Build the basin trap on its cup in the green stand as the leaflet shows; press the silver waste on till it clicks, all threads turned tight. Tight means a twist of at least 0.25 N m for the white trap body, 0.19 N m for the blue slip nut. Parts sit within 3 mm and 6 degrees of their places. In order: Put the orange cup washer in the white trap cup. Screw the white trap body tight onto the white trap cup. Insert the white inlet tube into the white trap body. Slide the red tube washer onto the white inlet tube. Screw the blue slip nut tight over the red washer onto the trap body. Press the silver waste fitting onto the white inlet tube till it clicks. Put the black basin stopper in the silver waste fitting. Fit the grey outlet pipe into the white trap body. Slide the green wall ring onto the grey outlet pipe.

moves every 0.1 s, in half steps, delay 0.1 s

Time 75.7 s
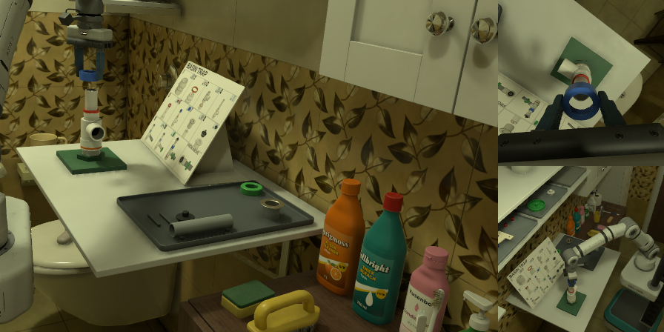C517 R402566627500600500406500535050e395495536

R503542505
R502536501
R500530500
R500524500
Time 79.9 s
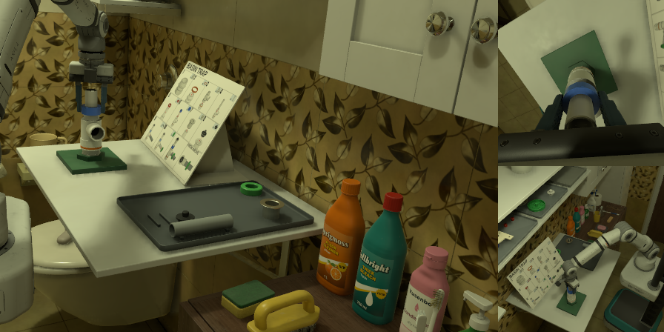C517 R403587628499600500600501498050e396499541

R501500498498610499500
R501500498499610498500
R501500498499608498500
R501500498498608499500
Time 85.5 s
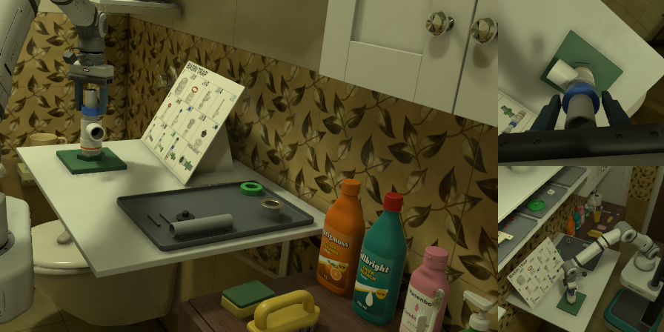C517 R403588628500600500404500529060e396499541

hold
hold
hold
hold
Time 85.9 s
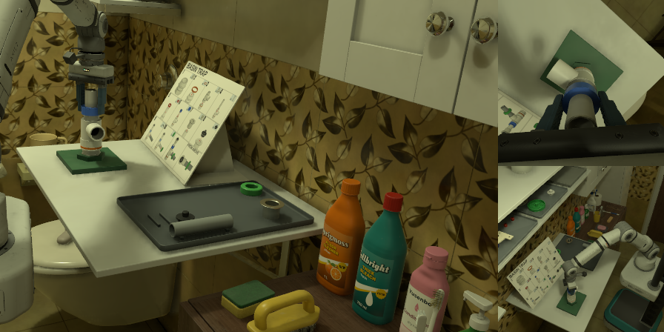C517 R403588628500600500404500529050e396499541

hold
R500500500500508500500
R500500500500548500500
R500500500500588500500
R500500500500606500500
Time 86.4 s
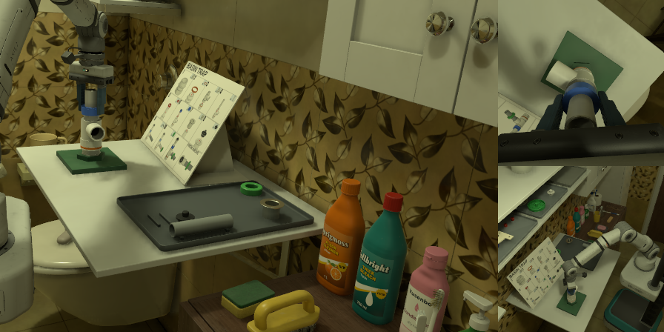C517 R403588628500600500414500552050e396499541

R500500500500610500500
R500500500500612500500
R500500500500610500500
R500500500500610500500
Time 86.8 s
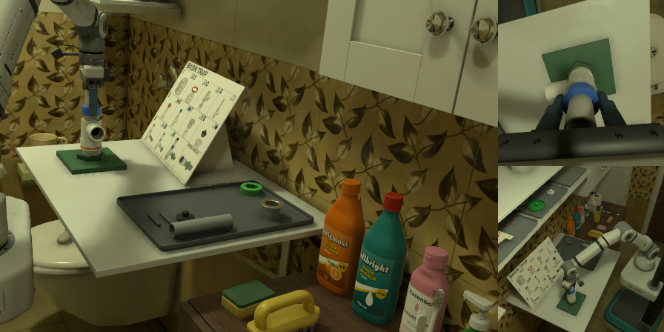C517 R403588628500600500480500598050e396499541

R501500498500610500500
R501500498500610500500
R500500500498612499500
R500500500498612499500
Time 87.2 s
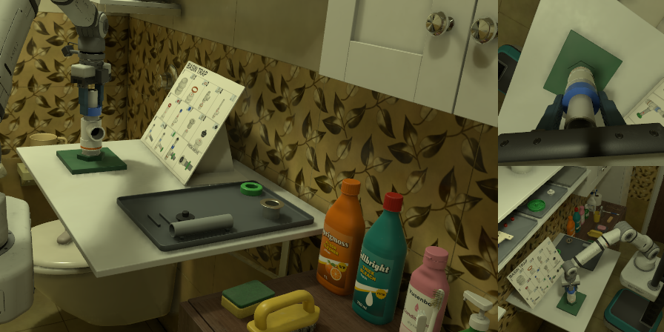C517 R403588628500600501559500581050e396499541

R500500500498610499500
R501500498500610500500
R501500498500610500500
R499500498498612499500
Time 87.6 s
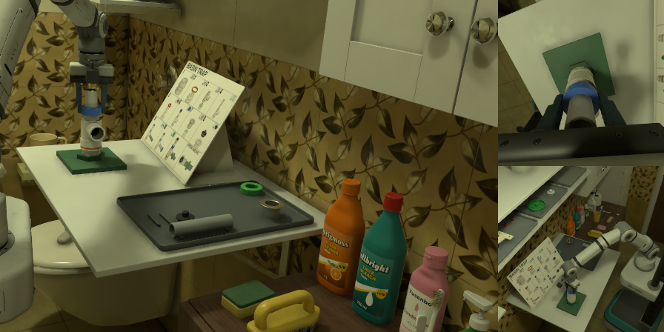C517 R403588628500600501599500511050e396499541

R498500499498612499500
R500500500500610500500
R501500498500610500500
R501500498500610500500
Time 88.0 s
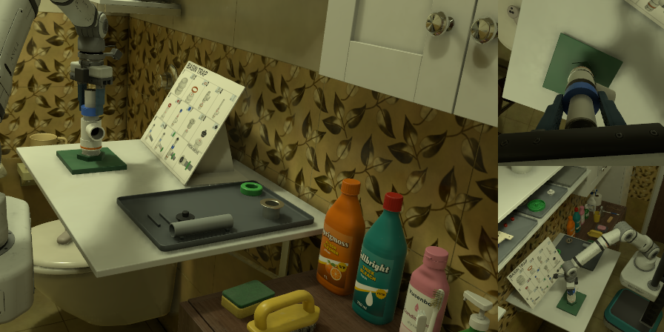C517 R403588628500600500575501434050e396499541

R500500500498610499500
R500500500498612499500
R501500498498612499500
R501500498500610500500
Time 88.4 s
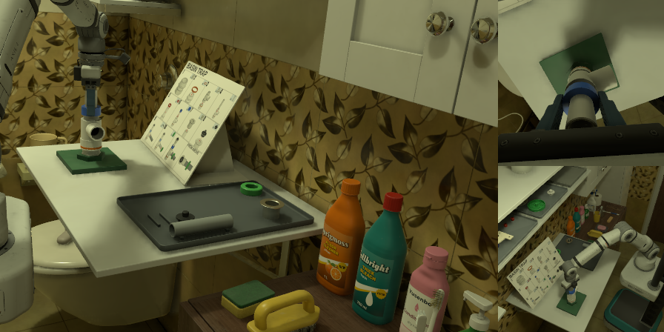C517 R403588628500600500501500400050e396499541

R501500498498610499500
R499500498498610499500
R498500499498610499500
R498500499500612500500
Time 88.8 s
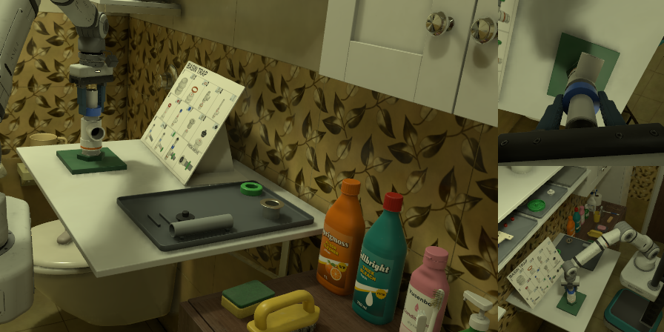C517 R403588628500600501427500431050e396499541

R500500500500604500500
R500500500500564500500
hold
R500498500500504500500
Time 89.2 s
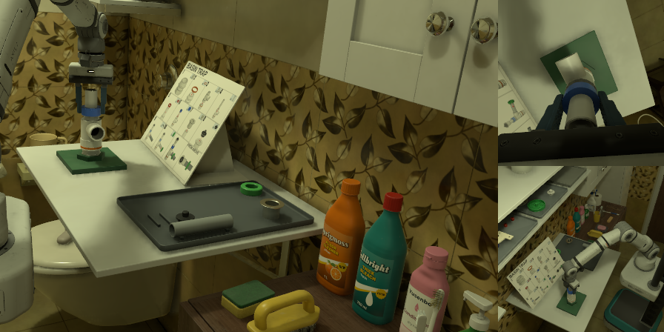C517 R403588628500600500401500484050e396499541

hold
hold
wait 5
R498498499500500500511
hold
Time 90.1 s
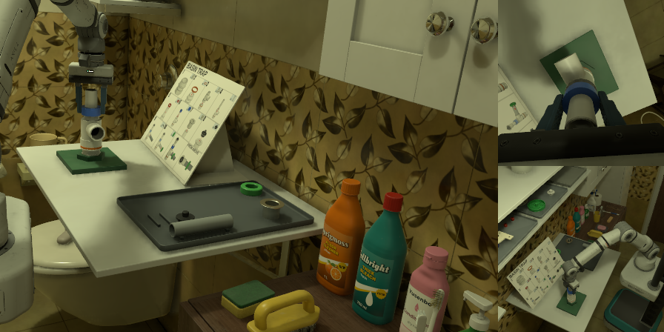C517 R403588628500600500401500485050e396499541

hold
R501498498
R501500498500476500500
R500500500499432502500
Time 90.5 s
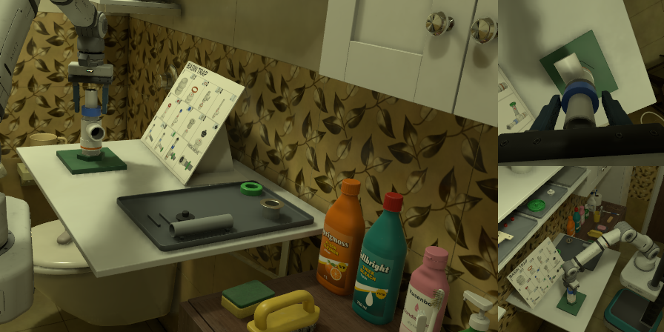C517 R403588628500600500401500483061e396499541

R500500500499400502500
R502500501500390500500
R500500500500388500500
R500498500500390500500
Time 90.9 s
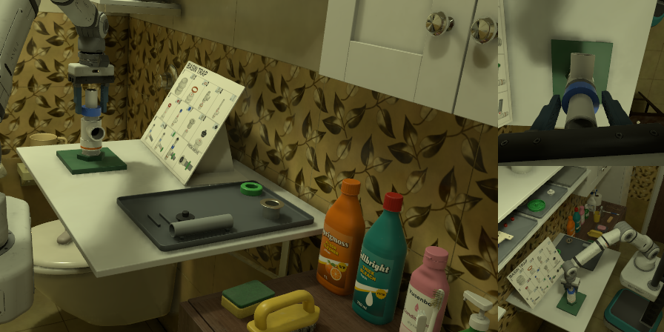C517 R403588628500600500438500421061e396499541

R500500500500390500500
R500500500500390500500
R500500500500390500500
R500500500500390500500
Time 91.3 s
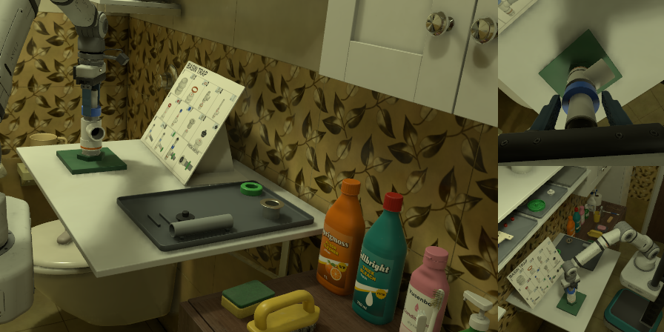C517 R403588628500600500516500401061e396499541

R500500500499390502500
R500498500499388502500
R500500500500388500500
R501500498500390500500
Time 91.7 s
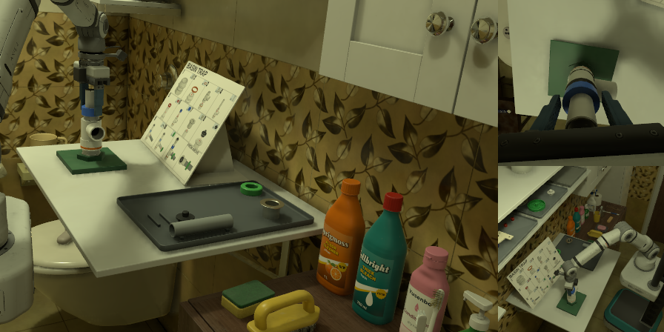C517 R403588628499600500584501446061e396499541

R499500498500390500500
R500498500500390500500
R500498500500390500500
R500500500500390500500
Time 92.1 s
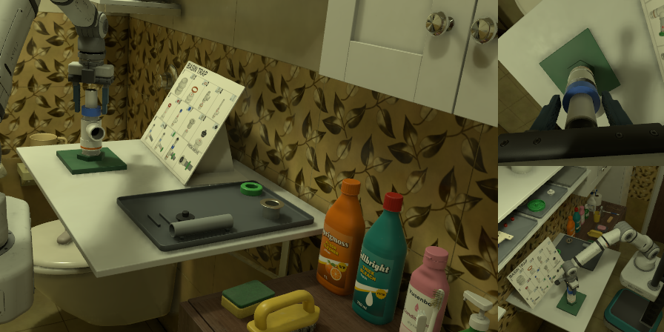C517 R403588628500600500597500526061e396499541

R500500500500390500500
R500500500500390500500
R500500500500388500500
R500500500500388500500
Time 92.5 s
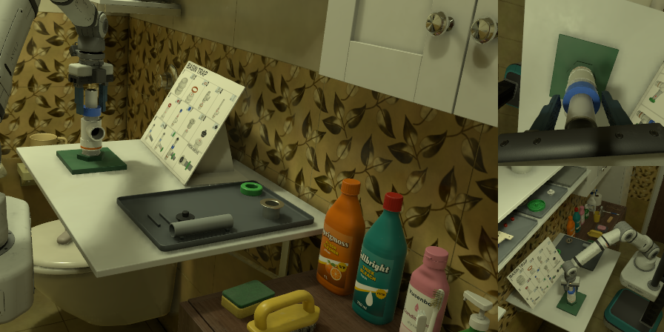C517 R403588628500600500546500589061e396499541

R500500500500390500500
R500500500500390500500
R500500500499390502500
R500500500499390502500
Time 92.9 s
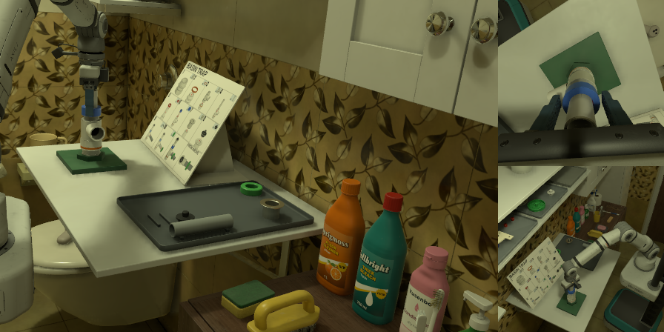C517 R403588628500600500465500594061e396499541

R500498500500390500500
R500498500502390501500
R500500500502414501500
R500500500500458500500
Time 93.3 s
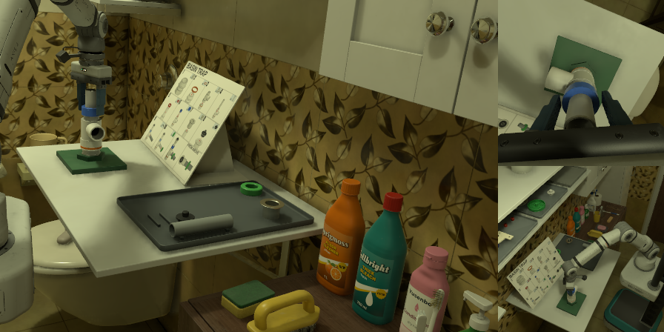C517 R403588628500600500408500539061e396499541

hold
hold
R501500498500502500479
hold
